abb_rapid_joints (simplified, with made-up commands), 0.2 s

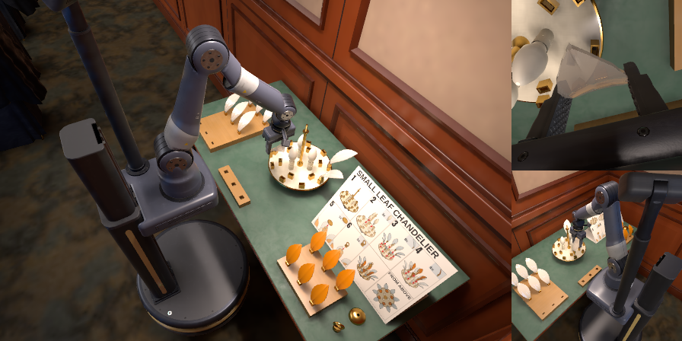R joints 10 29 103 9 50 75, 432 -38 172, -1 12 -99, -100 1 1, 55. Torso joints 559. Base. Camera -55 -752 1096, 31 55 -78, 88 -48 1
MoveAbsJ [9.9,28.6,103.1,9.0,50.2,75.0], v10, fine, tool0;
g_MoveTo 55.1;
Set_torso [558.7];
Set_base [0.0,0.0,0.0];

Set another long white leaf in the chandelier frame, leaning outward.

MoveAbsJ [17.8,31.0,98.2,8.1,51.7,79.9], v400, fine, tool0;
g_MoveTo 30.1;
Set_base [0.0,-0.1,0.0];
